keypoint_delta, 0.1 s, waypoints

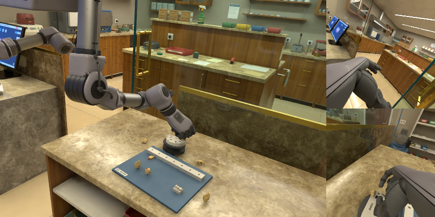R 126 494 904, 9 92 37, 88 10 -47, 12, tips 15 28 108, 23 65 110, 5 44 74, -11 40 66, -27 38 59. L -346 270 1293, 74 47 47, 52 3 -85, 96, tips 15 12 123, 26 -105 124, 5 -106 125, -16 -106 122, -40 -102 103. Base. Camera 580, 3 39 92, 100 -9 0

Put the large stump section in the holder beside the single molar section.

R505499494466502492482502508t500500500i500500500m500500500r500500499l500499500 L500500500500500499500500499 B500500500
